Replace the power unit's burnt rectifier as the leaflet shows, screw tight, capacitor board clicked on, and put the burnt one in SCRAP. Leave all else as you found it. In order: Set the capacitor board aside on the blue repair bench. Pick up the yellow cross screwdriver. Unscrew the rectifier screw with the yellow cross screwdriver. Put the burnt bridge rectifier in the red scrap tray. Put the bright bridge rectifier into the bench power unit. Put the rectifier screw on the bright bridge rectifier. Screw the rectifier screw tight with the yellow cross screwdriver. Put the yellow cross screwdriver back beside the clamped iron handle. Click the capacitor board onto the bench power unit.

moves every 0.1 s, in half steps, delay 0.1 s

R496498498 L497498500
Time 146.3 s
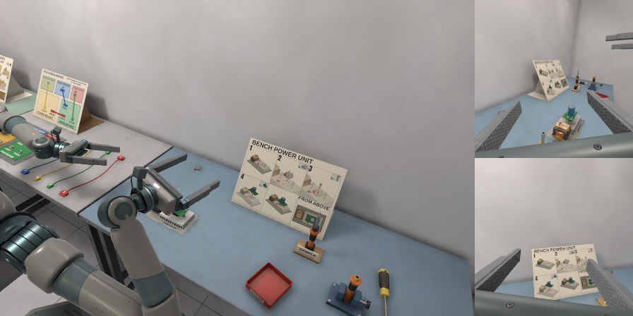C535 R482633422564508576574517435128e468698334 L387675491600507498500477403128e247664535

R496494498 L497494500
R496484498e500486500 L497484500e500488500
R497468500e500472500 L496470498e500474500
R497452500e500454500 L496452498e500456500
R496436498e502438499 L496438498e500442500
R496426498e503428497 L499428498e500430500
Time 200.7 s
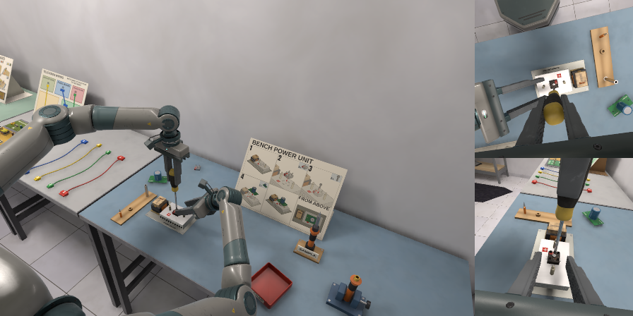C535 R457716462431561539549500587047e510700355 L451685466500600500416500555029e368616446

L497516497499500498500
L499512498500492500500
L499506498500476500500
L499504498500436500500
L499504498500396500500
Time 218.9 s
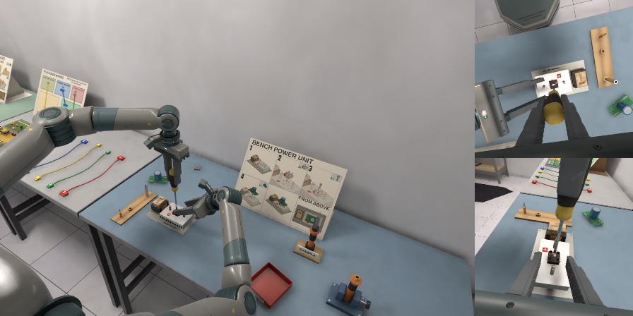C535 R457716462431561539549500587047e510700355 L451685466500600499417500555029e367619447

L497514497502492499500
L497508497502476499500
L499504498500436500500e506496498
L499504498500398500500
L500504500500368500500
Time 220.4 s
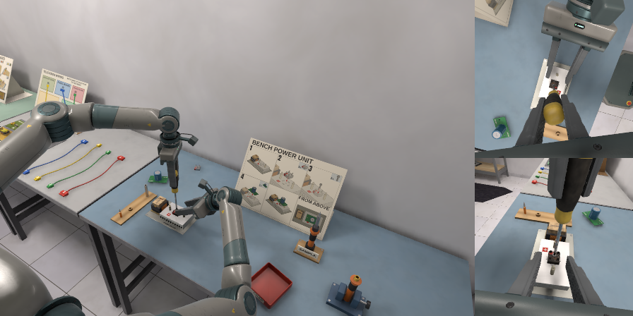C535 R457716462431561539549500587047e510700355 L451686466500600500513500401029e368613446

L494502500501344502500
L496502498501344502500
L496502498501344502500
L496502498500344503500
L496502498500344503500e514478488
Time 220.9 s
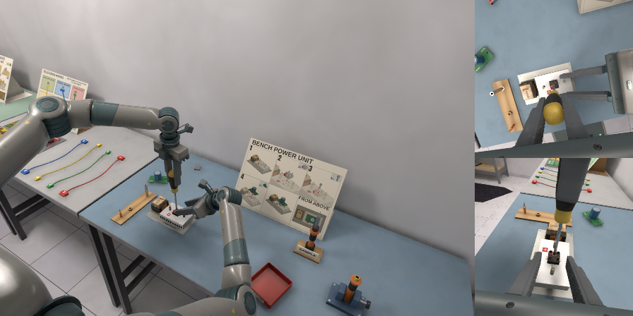C535 R457716462431561539549500587047e510700355 L451686466500600500587500451029e368609445

L496502498498344501500
L495502497501342502500
L496502495501344502500
L496502495501344502500
L497502497498344501500
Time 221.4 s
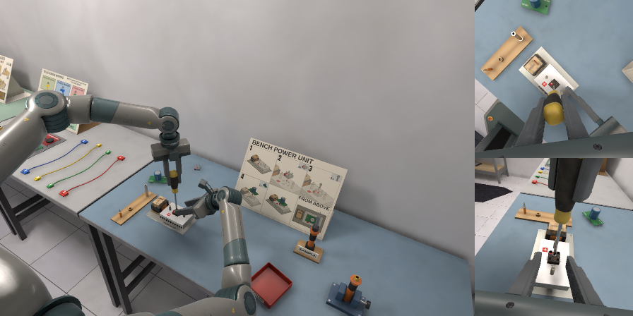C535 R457716462431561539549500587047e510700355 L450686466500600500586500551029e369603443

L497502497498352501500
L497502497498390501500
L497502497500434500500
hold
hold
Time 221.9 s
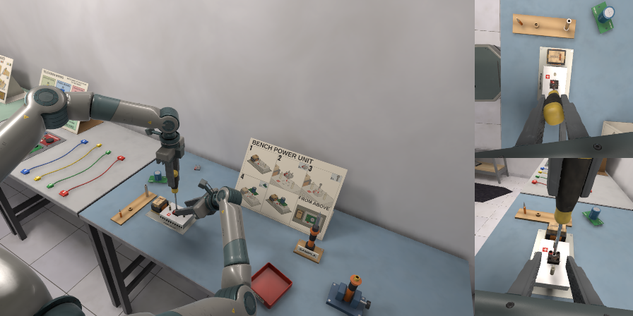C535 R457716462431561539549500587047e510700355 L450686466500600500525500597029e371599441

hold
hold
L499498498
L499492498
L499478498
L496462498
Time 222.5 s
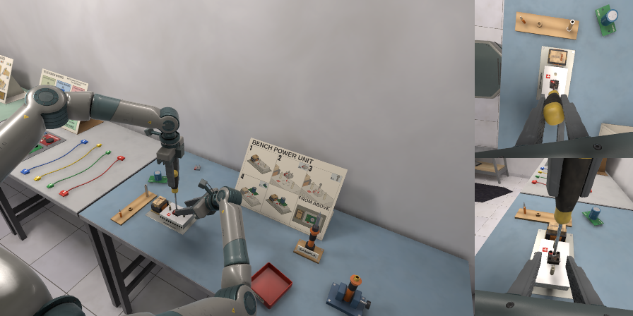C535 R457716462431561539549500587047e510700355 L450686466500600500524500597029e371599441

R496498498 L487446503505504496500e484472493
R494502500 L477442510509508489500e458462497
R491506502 L456448522519516479500
R485510505 L438460532526524469500
R482512507 L420474542534530463500
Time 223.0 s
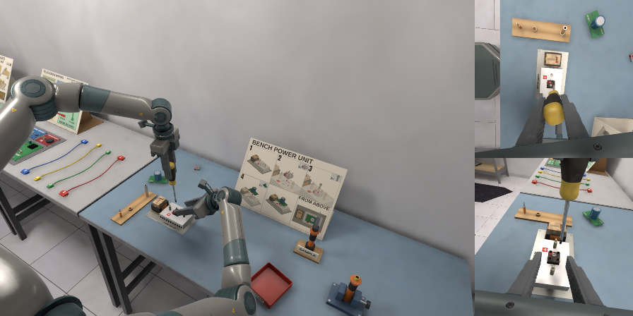C535 R456717463431561539549500587047e509700355 L446676469509599508530490595029e359591440

R481514508 L408480547540534458500
R481514508 L404484548544536457500
R481516508 L401484548547538457500
R478518508 L402486545550538457500
R479518510 L403486544553536460500e298588483
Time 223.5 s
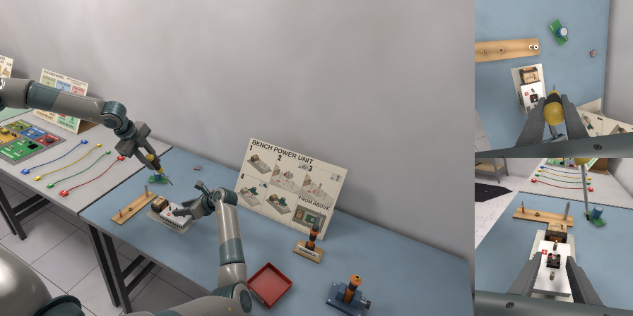C535 R453720465431561539549500587047e507701356 L427673480540586530543453578029e320592441

R479518510 L409486538551530464500e313608479
R479516510 L418484533546526468500e336620475
R482512507 L436484526537518476500e379600475
R488508505 L453488519528512484500e415572478
L474492509518508490500e453540485
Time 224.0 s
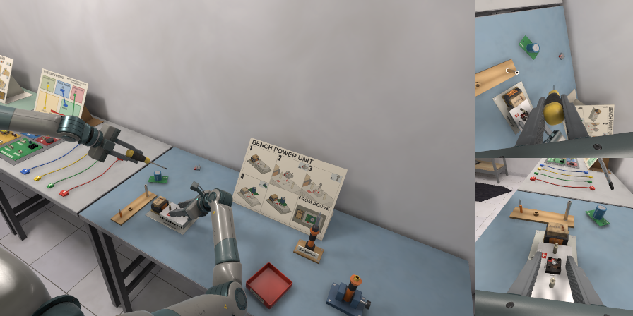C535 R449723467431561539549500587047e504702358 L413672486561567543542427554029e293608437

R502500499500500500460 Le481518493
R500498497500500500460
R500498497500500500461
hold
hold
hold
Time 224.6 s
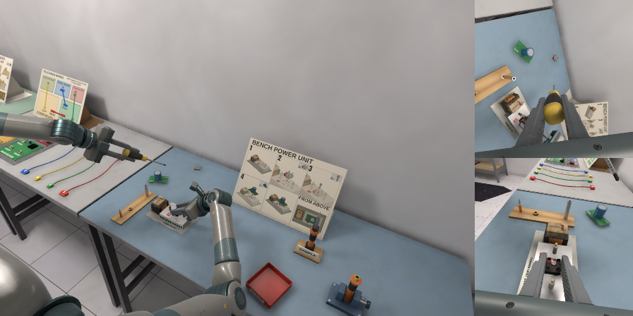C535 R449723467431561539549500587028e504702358 L411671487564562545541423549029e287613435

hold
hold
hold
L503496495
hold
L505496496
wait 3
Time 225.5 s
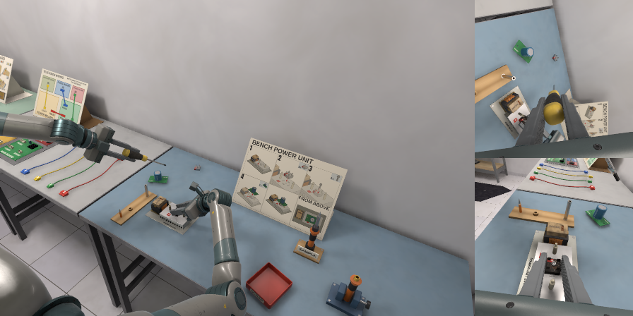C535 R449723467431561539549500587028e504702358 L411671487564562545541423549029e287613435

R500496497
R500492497
R500478497
R502460496
R508440491500502500500
R518428484500506500500
R536430469501512502500
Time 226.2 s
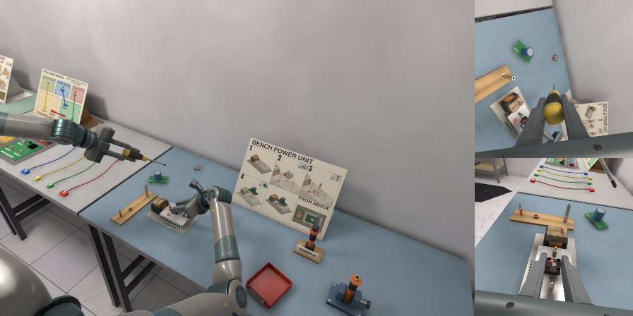C535 R449719467431561539549500587028e505700359 L411671487564562545541423549029e287613435

R556444452501518502500
R580464431501526502500e557520416
R600480417501534502500e561528393
R611490408500538500500e563528377
R616494405500540500500e561524369
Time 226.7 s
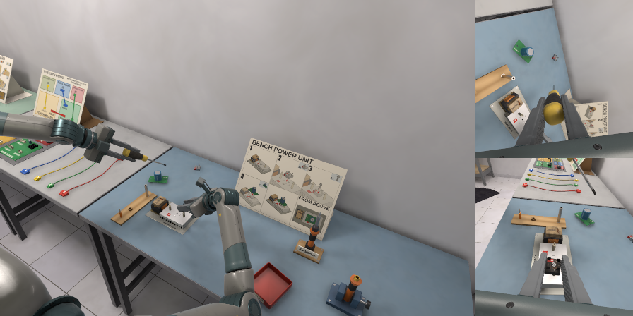C535 R460709458437561548561500580028e515701348 L411671487564562545541423549029e287613435

R617496403500540500500
R617498403500540500500
R617498403500540500500
R618498401500538500500
R618498401500540500500
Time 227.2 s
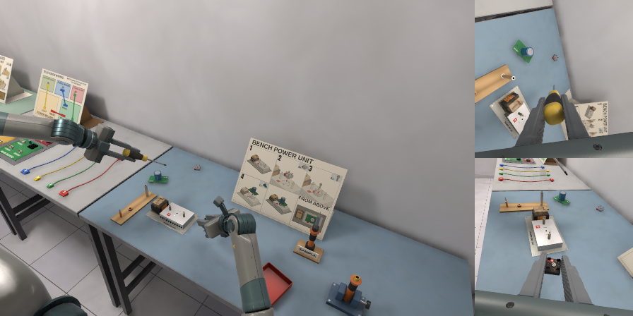C535 R485709438454561565582499558028e528705316 L411671487564562545541423549029e287613435

R618498401500540500500e532488362
R618498401500540500500e526484364
R618498401500540500500e519480365
R620500400500540500500
R620498400500540500500
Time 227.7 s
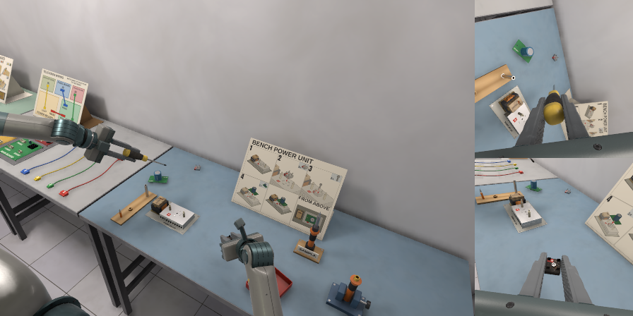C535 R506709421471561574593500536028e533702293 L411671487564562545541423549029e287613435

R620498400500540500500
R617500403500540500500
R605508410500536500500
R591520422499532498500
R567534443499524498500
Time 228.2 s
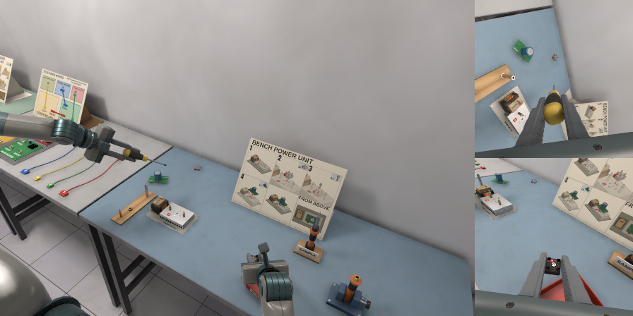C535 R529709402491560579599500511028e534696268 L412671487564562545541423549029e287613435

R544544462499516498500
R523544478
R509536489
hold
hold
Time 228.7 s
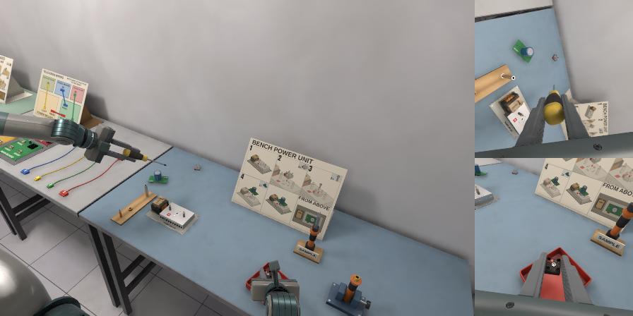C535 R538717394500561579600500500028e529697259 L412671487564562545541423549029e287613435

R499502498
hold
hold
hold
R500504497
R503510497
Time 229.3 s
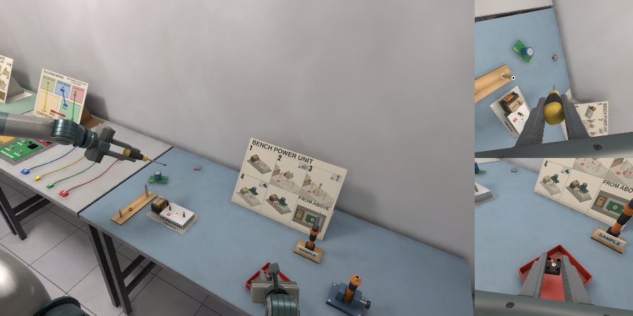C535 R538718394500561579600500500028e529697259 L412671487564562545541423549029e287613435

R505524496
R509536495
R512544495
R510544497
R507538496
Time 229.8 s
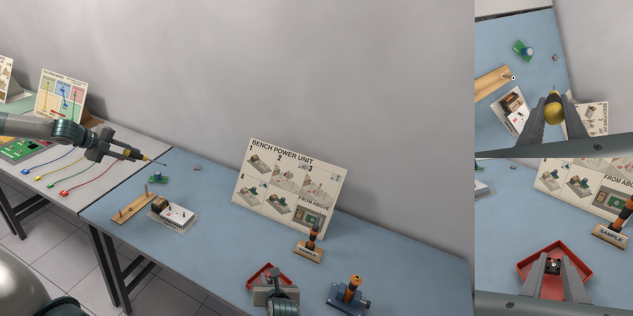C535 R540724394500561579600500500028e527699258 L412671487564562545541423549029e287613435

R503528497
R500518497
hold
hold
R499502498500500500518
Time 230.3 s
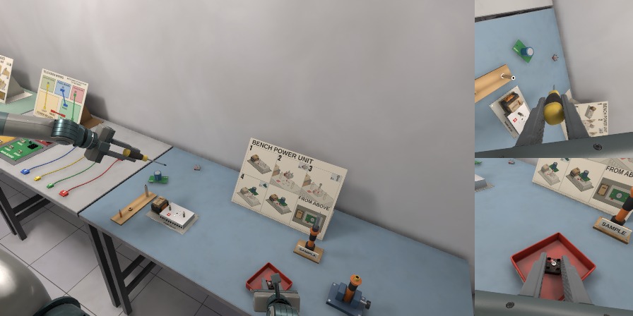C535 R540729394500561579600500500028e525701257 L412671487564562545541423549029e287613435

hold
hold
hold
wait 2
R499490498
R499478498
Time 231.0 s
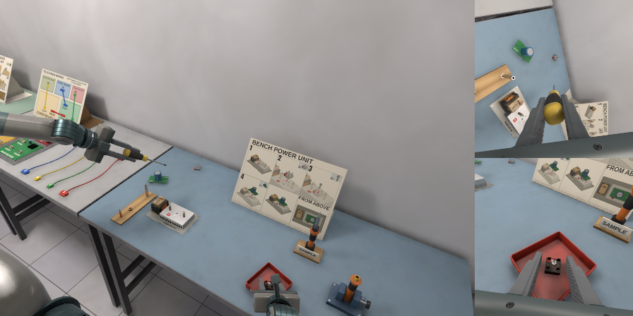C535 R540730394500561579600500500046e525701257 L412671487564562545541423549029e287613435

R499456498
R500438503
R499424517500502500500
R497418537
R498428565497504500500
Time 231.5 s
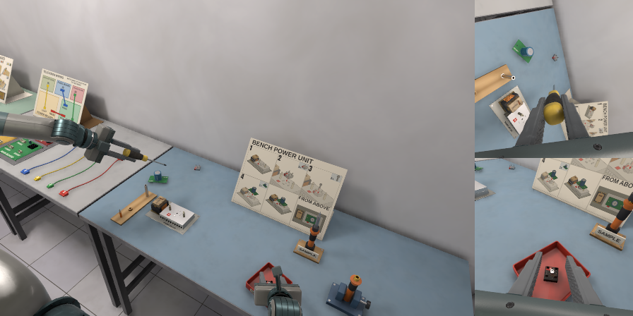C535 R540719396501561579600500499046e529698261 L412671487564562545541423549029e287613435

R496440590496504501503
R496452612494504500500
R495458623494504500500
R494460629494504500500
R494460631494506500500
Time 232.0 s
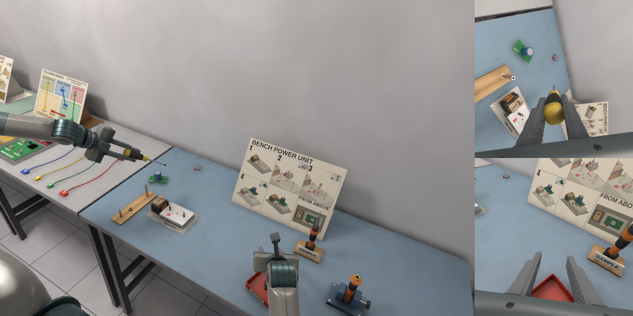C535 R540710417503564577600500497049e535699286 L412671487564562545541423549029e287613435

R495462633494506500500
R494462631494506500500
R493466624
R493468609497504500500
R495474583497504500500
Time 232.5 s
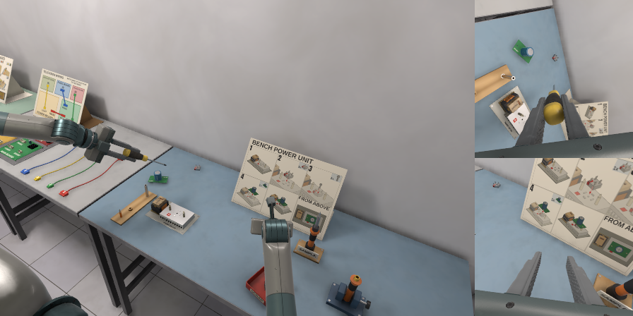C535 R539703442505567574600500493049e533698316 L411671487564562545541423549029e287613435

R497480558
R497488534
hold
hold
hold
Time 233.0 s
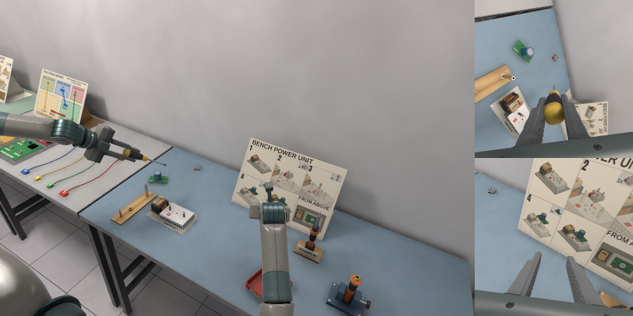C535 R539701450506568574600500492049e532696325 L411671487564562545541423549029e287613435

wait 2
B501504500
B504512500
B508522500
B511531499
B513539499
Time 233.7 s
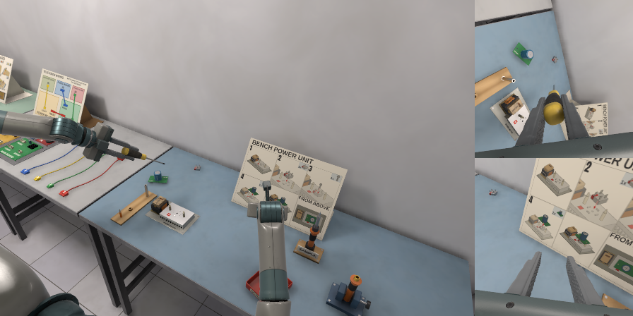C535 R535701454506567574600500492049e526696331 L408670491564562545541423549029e281613441

B515546500
B517552500
B519558500
B520562500
B522565500
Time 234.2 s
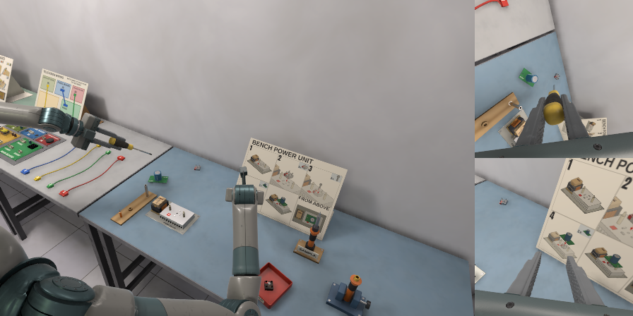C535 R517701470506567574600500492049e509696346 L389671508564562545541423549029e265613457

B522567499
L497498497 B523568499
B522567500
B522565500
B520562500
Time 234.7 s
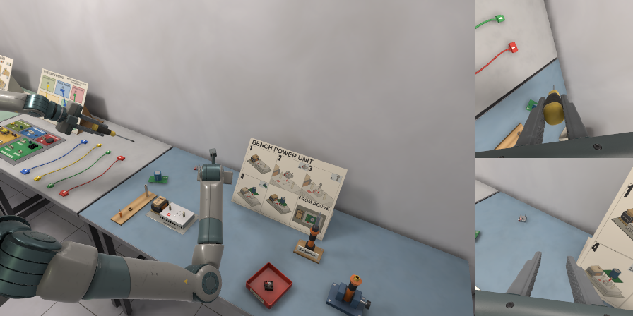C535 R490701496506567574600500492049e482696371 L362671534564562544541423549029e238613482

B519558500
B517552500
B515546500
B513538500
R503498495 B510530500
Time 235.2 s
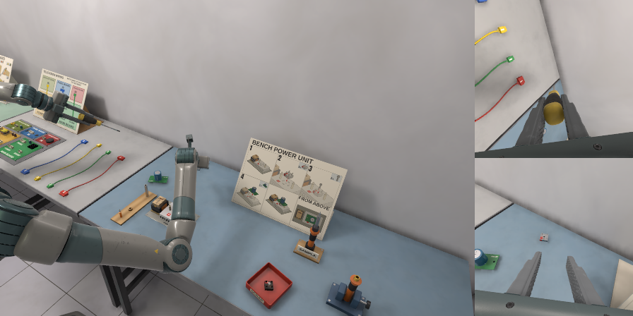C535 R465701519506568573600500492049e457696395 L337671557564562544541423549029e212613506

B507521500
B504513499
hold
hold
hold
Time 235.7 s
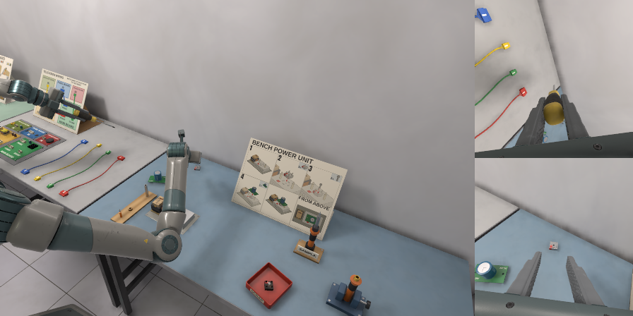C535 R459701524506568573600500491049e452696399 L332671562565562544541423549029e207613511

hold
hold
hold
hold
hold
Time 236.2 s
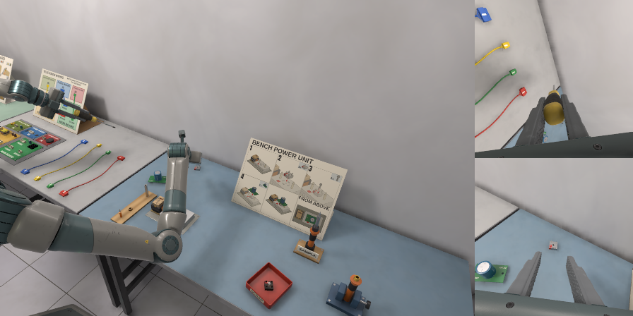C535 R460701524506568573600500492049e452696399 L332671562564562544541423549029e208613510

R501504504
R502510517
R503524537
R504538557
R505552577
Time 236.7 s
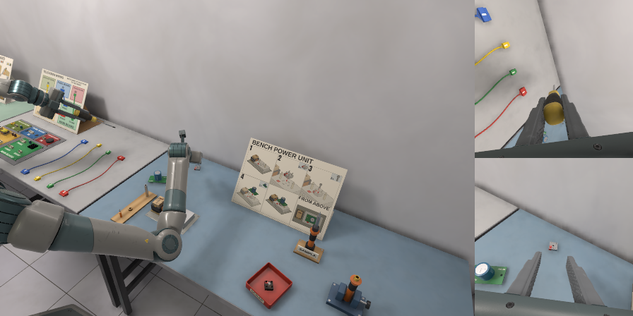C535 R460703526506567574600500492049e451696401 L332671562564562544541423549029e208613510

R506562590500498500500
R507560591
R506558584
R505544564
R502530546
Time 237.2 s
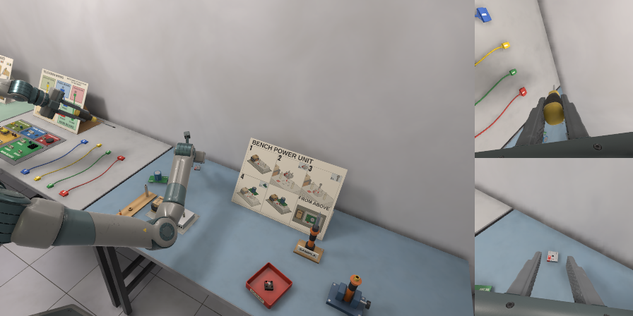C535 R462715544505568573600501493049e444696416 L332671562564562544541423549029e208613510

R502514524
hold
R501502502
hold
hold
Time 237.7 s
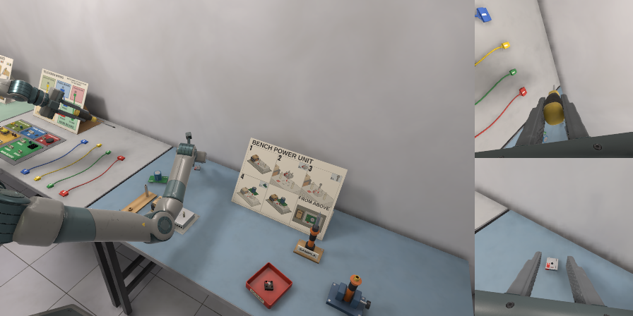C535 R462718549505568573600500493049e443696418 L332671562564562544541423549029e207613510

hold
R500504503
R501510507
R500522516
R501532523
R501542526
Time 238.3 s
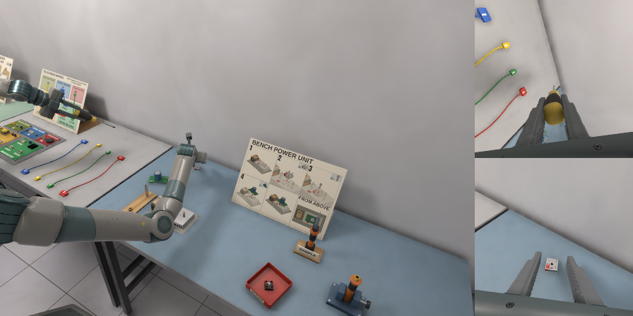C535 R462720550505568573600500493049e442696419 L332671562564562544541423549029e207613510

R503544521
R502542514
R500536506
R500526500
R500516497
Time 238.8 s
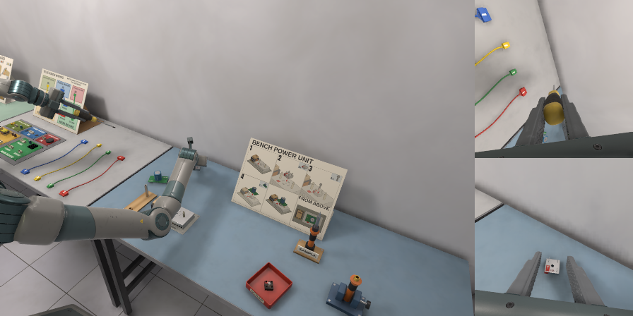C535 R462729554505568573600500493049e438697423 L332671562564562544541423549029e207613510

R500508497
hold
hold
hold
R500498497500500500460
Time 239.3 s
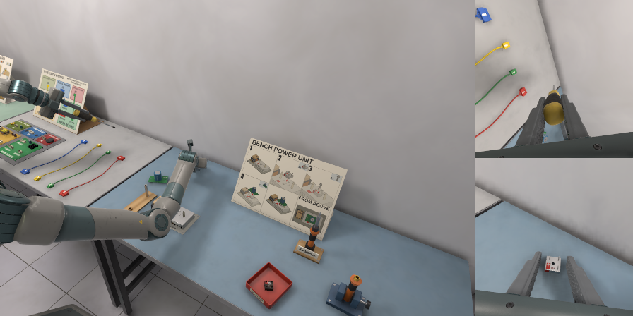C535 R462731554505568573600500493049e438697422 L332671562564562544541423549029e207613510

R500498497500500500460
R500498497500500500460
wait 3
R499490498
R499478498
R499454498
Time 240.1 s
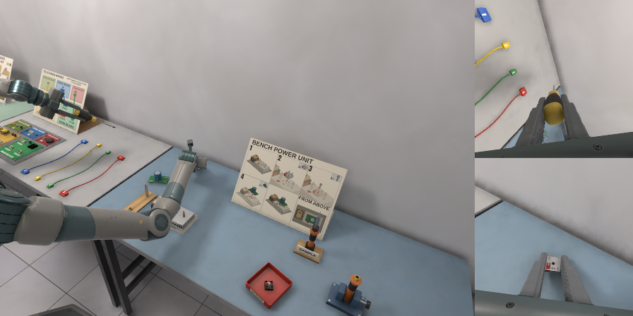C535 R462730554505568573600500493027e438697423 L332671562564562544541423549029e207613510

R500430497e508480512
R499412493
R497402484
R492412462500502500500
R484430438500504500500
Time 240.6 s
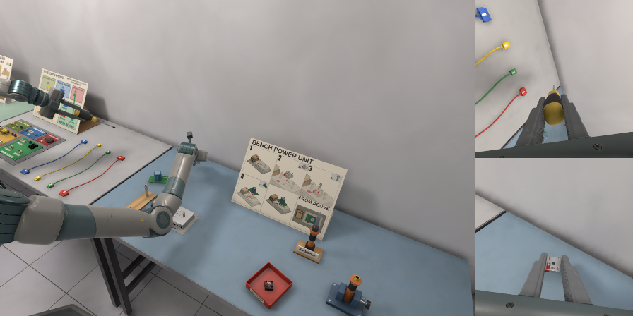C535 R462717553506568573600500492027e442693422 L332671562564562544541423549029e207613510

R476454407500508500500
R469474384500510500500
R466488368500510500500e519548397
R464496360500510500500
R461500357498510501500
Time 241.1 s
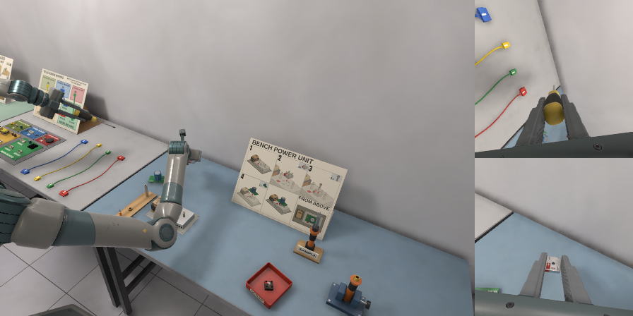C535 R457709534510567573599499487027e446700405 L332671562565562544541423549029e207613510

R461500357498512501500
R461500357498512501500
R462500354498512501500
R462500354500512500500
R463500355500512500500
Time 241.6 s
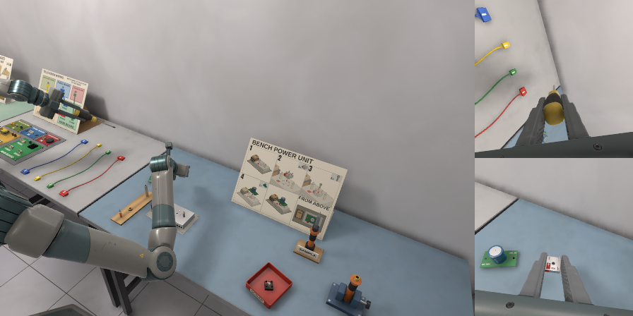C535 R450709507516567572598500479027e449705382 L332671562564562544541423549029e208613510

R470500357500514500500
R482502360498518501500
R502504367498526501500
R522508375498534501500
R535520396500536500500
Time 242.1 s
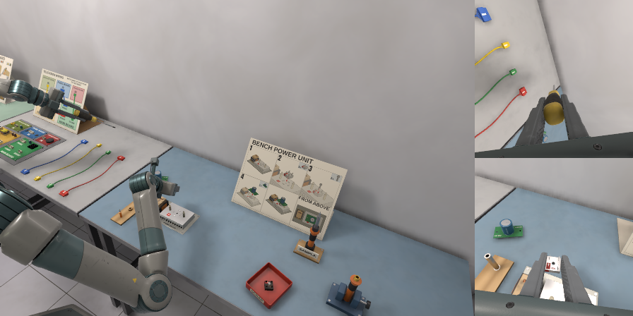C535 R446709480524567570594500467027e449706360 L332671562564562544541423549029e208613511

R540532421500532500500
R531544450500522500500
R519550470499514498500
R508548485
R502540493
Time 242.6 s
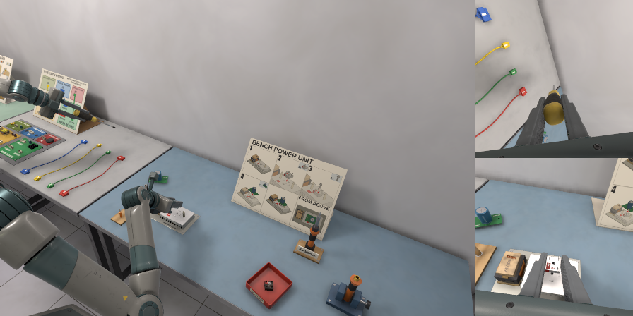C535 R452715468535567565588500452027e445709351 L332671562564562544541423549029e208613511

R500528497
R499518498
R500510497
hold
hold
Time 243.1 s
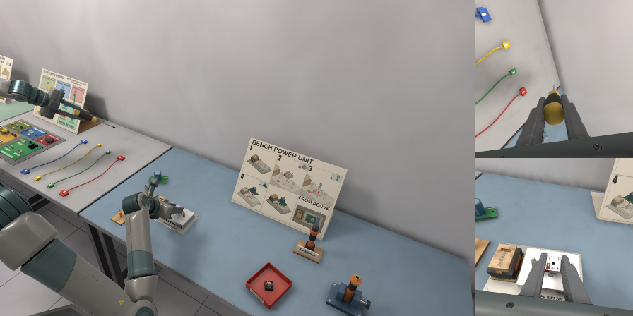C535 R452721468536568564587500451027e442711348 L332671562564562544541423549029e208613511

hold
R499498498
hold
R497500500
R496502498
R494504500501498502500
R496506498
R497506500
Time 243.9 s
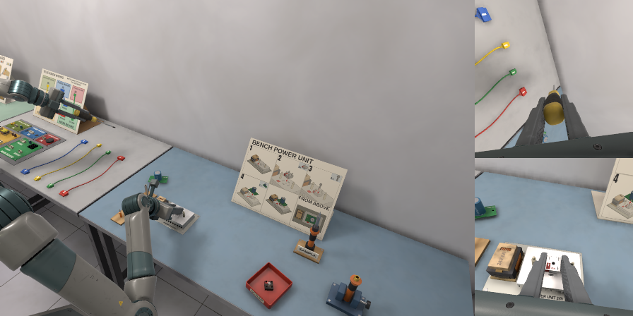C535 R452722468536568564587500451027e442711348 L332671562564562544541423549029e208613511

R499508498
R499508498
hold
hold
R499502498
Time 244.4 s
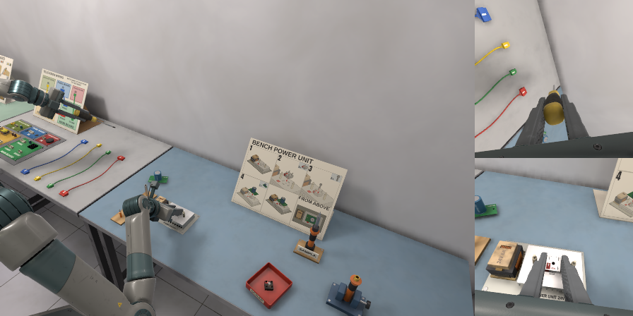C535 R452724468535567565588500452027e441712347 L332671562564562544541423549029e208613511

hold
hold
R499502498500500500510
R499502498500500500506
hold
hold
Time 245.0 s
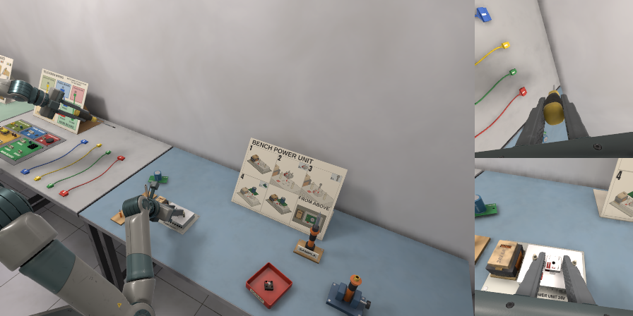C535 R451724468535567565588500452033e441712347 L332671562564562544541423549029e208613511

R500494497
R500486497
R500470497
R500452497500498500500
R504440499499492498491
R510436499497482500500
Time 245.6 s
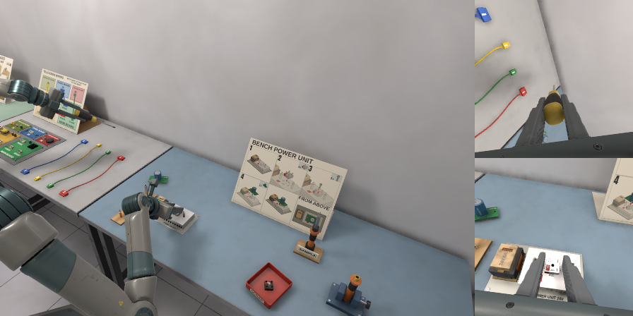C535 R452720468535567565588500452031e442711348 L332671562564562544541423549029e208613511

R520444499496468501500
R529458497496452501500
R534470494496442501500
R536478493497440503500
R532482494497448503500
